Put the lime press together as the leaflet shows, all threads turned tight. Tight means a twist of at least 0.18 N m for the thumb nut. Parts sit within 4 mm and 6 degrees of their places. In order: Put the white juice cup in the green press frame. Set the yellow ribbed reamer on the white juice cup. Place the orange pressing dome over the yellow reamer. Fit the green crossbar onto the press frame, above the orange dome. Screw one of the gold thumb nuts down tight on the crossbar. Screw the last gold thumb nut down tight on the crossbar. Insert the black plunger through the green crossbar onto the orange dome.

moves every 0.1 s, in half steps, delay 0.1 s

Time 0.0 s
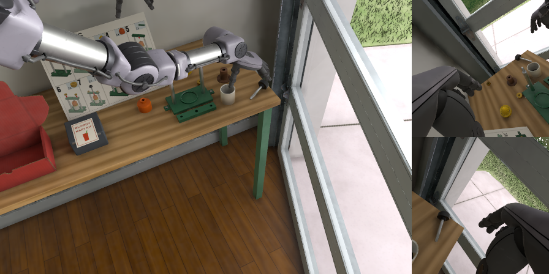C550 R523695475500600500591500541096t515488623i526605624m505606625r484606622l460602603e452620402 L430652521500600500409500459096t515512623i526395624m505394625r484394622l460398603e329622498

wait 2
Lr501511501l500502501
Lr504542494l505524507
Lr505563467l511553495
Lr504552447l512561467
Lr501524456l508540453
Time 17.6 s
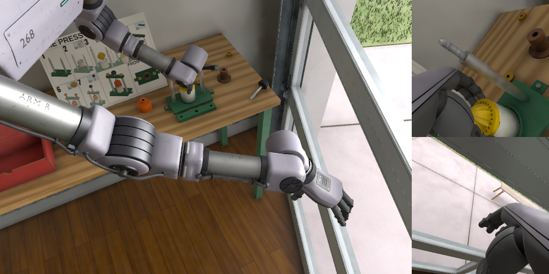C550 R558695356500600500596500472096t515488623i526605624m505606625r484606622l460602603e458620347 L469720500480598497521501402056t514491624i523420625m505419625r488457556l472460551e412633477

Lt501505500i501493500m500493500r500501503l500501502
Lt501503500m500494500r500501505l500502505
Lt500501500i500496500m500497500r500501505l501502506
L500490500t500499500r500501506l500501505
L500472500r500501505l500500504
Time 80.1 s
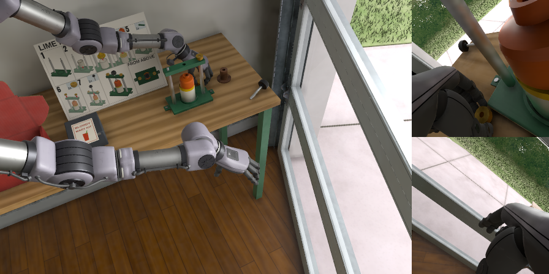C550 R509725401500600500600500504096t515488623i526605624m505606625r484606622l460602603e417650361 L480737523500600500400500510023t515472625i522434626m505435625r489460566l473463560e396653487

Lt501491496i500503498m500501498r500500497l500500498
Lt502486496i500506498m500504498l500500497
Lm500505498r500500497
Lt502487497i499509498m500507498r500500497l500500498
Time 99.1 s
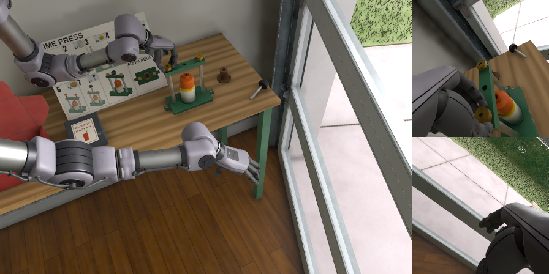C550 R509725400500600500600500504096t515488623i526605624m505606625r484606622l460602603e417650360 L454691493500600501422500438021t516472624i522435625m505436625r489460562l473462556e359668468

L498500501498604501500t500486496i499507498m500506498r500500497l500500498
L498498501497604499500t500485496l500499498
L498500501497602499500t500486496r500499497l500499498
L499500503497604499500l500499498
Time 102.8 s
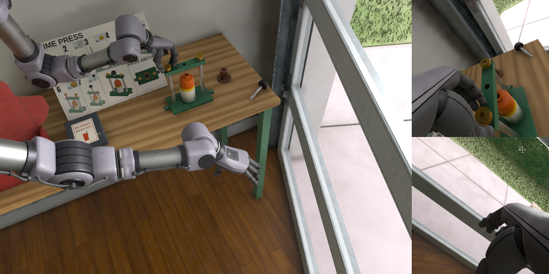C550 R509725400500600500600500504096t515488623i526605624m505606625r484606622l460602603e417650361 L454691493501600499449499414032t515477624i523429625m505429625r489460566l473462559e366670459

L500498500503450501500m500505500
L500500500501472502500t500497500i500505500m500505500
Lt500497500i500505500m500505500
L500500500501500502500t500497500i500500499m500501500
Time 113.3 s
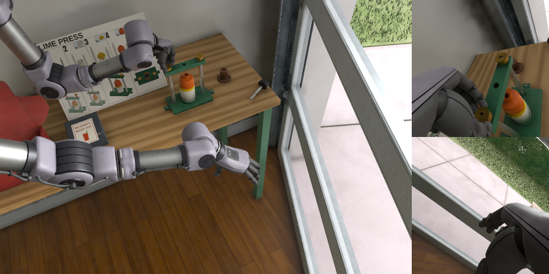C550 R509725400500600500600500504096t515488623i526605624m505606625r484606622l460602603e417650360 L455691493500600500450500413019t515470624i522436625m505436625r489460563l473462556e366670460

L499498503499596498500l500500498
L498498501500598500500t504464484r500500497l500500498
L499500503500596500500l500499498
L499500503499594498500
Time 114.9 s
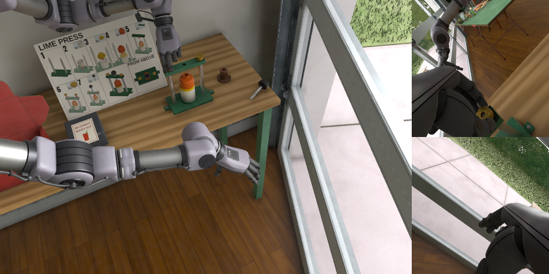C550 R509725401500600500600500504096t515488623i526605624m505606625r484606622l460602603e417650361 L455691493501600500487500599017t521469624i522436625m505439624r488457556l472460551e375645506

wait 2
Lt494465484
L497498499t497480493i499512496m500508496
Lt500498500i500501500m500501500
L496496502t500501500i500499500m500499500
L496494502
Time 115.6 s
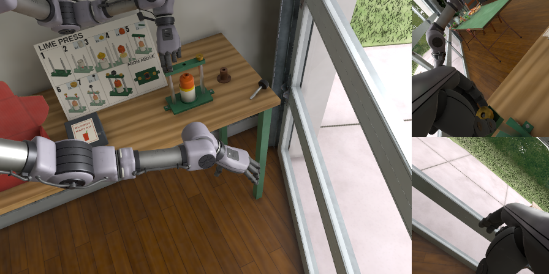C550 R509725401500600500600500504096t515488623i526605624m505606625r484606622l460602603e417650361 L455691493501600500489500599020t522471625i522435625m505438625r488457556l472460551e376645505

L496492502t499500499i500499499m500500499
L500484500500498500500i500499500m500500499
L501476502500492500500t500504499i500495500m500497499
L501472502501478502500t497506500i501494500m500493500r500502504l500501504
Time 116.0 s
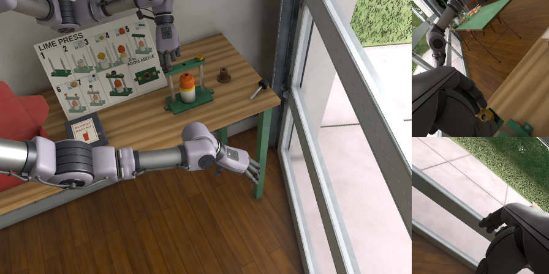C550 R509725400500600500600500504096t515488623i526605624m505606625r484606622l460602603e417650361 L454688493500600500489500599022t521472624i522433625m505436625r488457556l472460551e375643508

L501474502501466502500t496505500i500496500m500495500r500503506l501502505
L503476503498464501500t495505501i500495501m500494501r500503507l501502506
L501476502498464501500t497507500i501493500m500493500r500501506l500501504
L500470500498466501500t498510500i501490500m500490500l500500503
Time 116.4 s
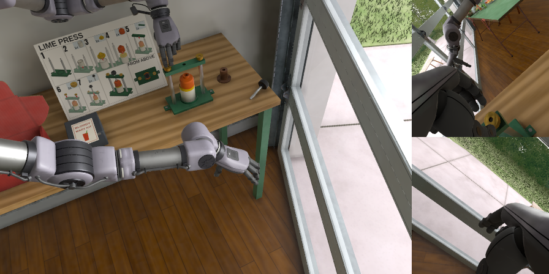C550 R509725401500600500600500504096t515488623i526605624m505606625r484606622l460602603e417650361 L455683494499600500465500594036t517478624i523427626m505429625r489461562l473462557e368636515

L497472497498474501500t499509500i501491500m500490500r500499503l500500502
L499484498500486500500i500495500
Li500499500
hold
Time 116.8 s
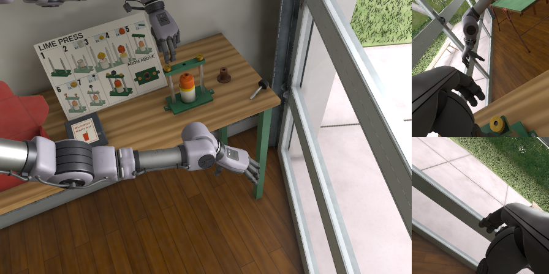C550 R509725401500600500600500504096t515488623i526605624m505606625r484606622l460602603e417650361 L454678493499600500451500587055t515488624i524417626m505418625r489460566l473462559e365629519

hold
B502501497
B505506488
B511512473
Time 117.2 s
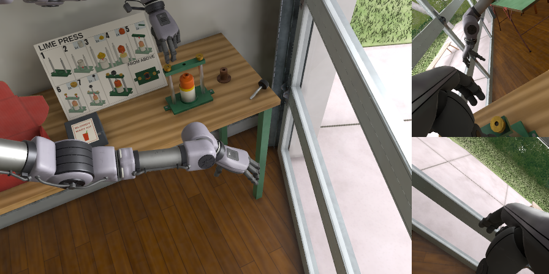C550 R509725400500600500600500503096t515488623i526605624m505606625r484606622l460602603e417650361 L455678493499600499452500587056t515488624i524418625m505418625r489460566l473462559e368629520

B517518459
B522523447
B526527437
B528529432
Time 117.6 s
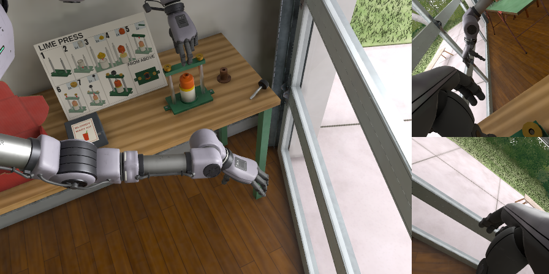C550 R517725387500600500599500490096t515488623i526605624m505606625r484606622l460602603e421650361 L476678487499600500464500593056t515488624i524418625m505418625r489460566l473462559e396629526

B530530427
B530530428
B527528433
B524525440
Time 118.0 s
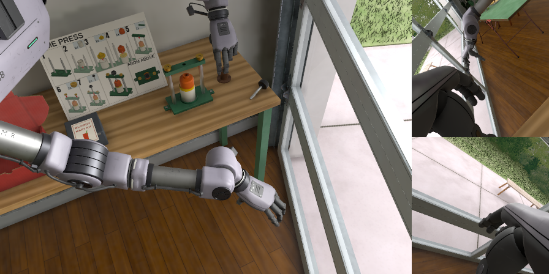C550 R527725365500600500595500469096t515488623i526605624m505606625r484606622l460602603e426650360 L507678471499600500484500599056t515488624i524418625m505418625r489460566l473462559e437630527

B520521450
B515516462
B509510477
hold
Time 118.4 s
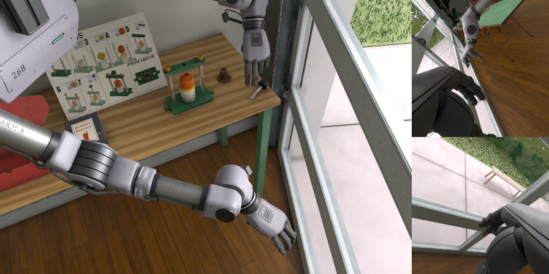C550 R530725350500600500590500456096t515488623i526605624m505606625r484606622l460602603e429650359 L525678458499600500498500600056t515488624i524418625m505418625r489460566l473462559e460630523

hold
hold
hold
hold
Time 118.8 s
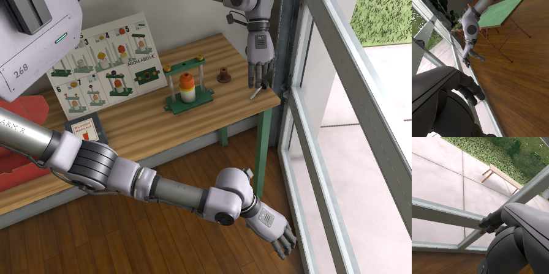C550 R529725350500600500589500455096t515488623i526605624m505606625r484606622l460602603e429650359 L525678457499600500499500600056t515488624i524418625m505418625r489460566l473462559e460629523

L507516521500490500500
L515536546500480500500
L521552565501472502500
L525564574499468503500
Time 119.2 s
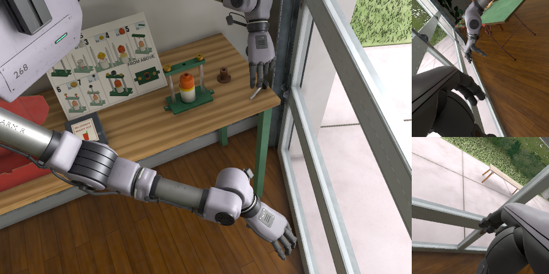C550 R529725350500600500589500455096t515488623i526605624m505606625r484606622l460602603e429650359 L527682462499600500492500600056t515488624i524418625m505417625r489460566l473462559e458627526

L525568581498466501500
L528568586500462500500
L528564586501462502500
L529560583501466502500
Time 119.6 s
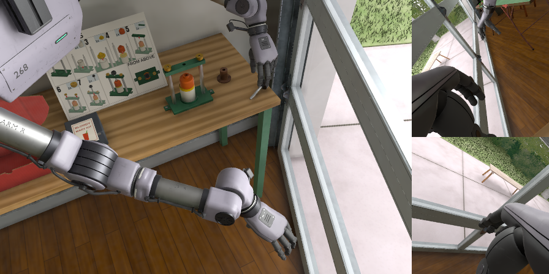C550 R529725350500600500589500455096t515488623i526605624m505606625r484606622l460602603e429650359 L534698481497600499463500593056t515488624i524418625m505417625r489460566l473462559e455625528

L529562585500466500500
L529564585500466500500
L528566582500468500500
L527568573500468500500
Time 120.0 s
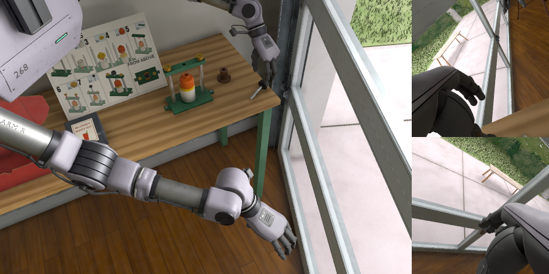C550 R529725350500600500589500455096t515488623i526605624m505606625r484606622l460602603e429650359 L540711500496600497441500581056t515488624i524418625m505417625r489460566l473462559e455633523

L521560556502472499500
L513546536502480499500
L508528518
hold
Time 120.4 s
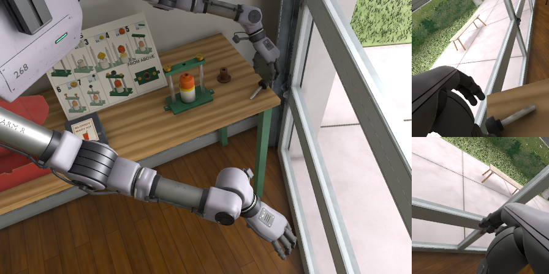C550 R529725350500600500589500455096t515488623i526605624m505606625r484606622l460602603e429650359 L543722511496600496427500569056t515488624i524418625m505417625r489460566l473462559e459638517

hold
L500498500500500500500
hold
L500500500
L499502498
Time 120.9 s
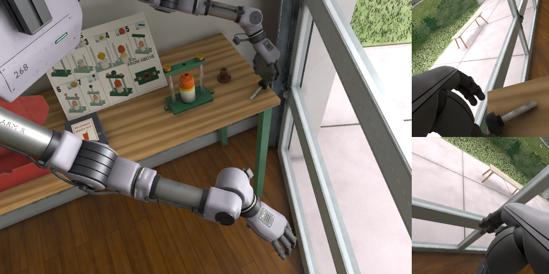C550 R529725350500600500589500455096t515488623i526605624m505606625r484606622l460602603e429650359 L544724511496600496427500568056t515488624i524418625m505417625r489460566l473462559e459639516

L499514498
L499526498
L499534498
L500536500t500497500i500502500m500502500
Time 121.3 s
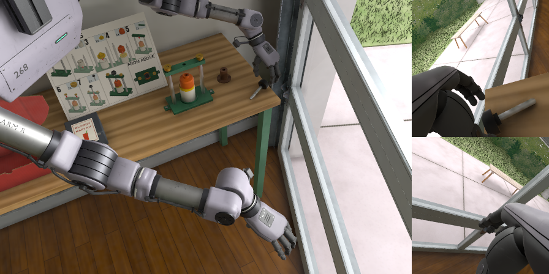C550 R529725350500600500589500455096t515488623i526605624m505606625r484606622l460602603e429650359 L543727511496600496427500568056t515488624i524418625m505417625r489460566l473462559e460640514

L501532502t500494500i500505500m500505500
L500526500t500491500i499508500m500508500
L500514500t500489500i499510500m500510500
L500504500t500490500i499511500m500511500
